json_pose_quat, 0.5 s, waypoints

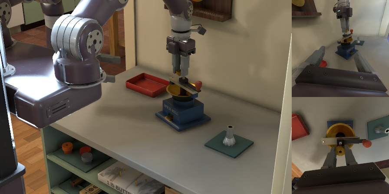R 571 -141 197, 1 0 -100, -14 -99 0, 29. L 479 91 173, 52 -85 -8, -82 -48 -32, 94. Base. Camera -704 -1054 896, 68 57 -46, 64 -77 -2
{"right": {"position": [0.571, -0.141, 0.197], "rotation": [0.001, 0.997, -0.072, 0.004], "gripper": 0.029}, "left": {"position": [0.479, 0.091, 0.173], "rotation": [0.231, 0.575, -0.457, 0.638], "gripper": 0.094}, "base": [0.000, 0.000, 0.000]}

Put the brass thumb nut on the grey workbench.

{"right": {"position": [0.423, -0.090, 0.102], "rotation": [0.005, 1.000, 0.003, 0.003], "gripper": 0.000}, "left": {"position": [0.478, 0.092, 0.173], "rotation": [0.230, 0.575, -0.457, 0.638]}}
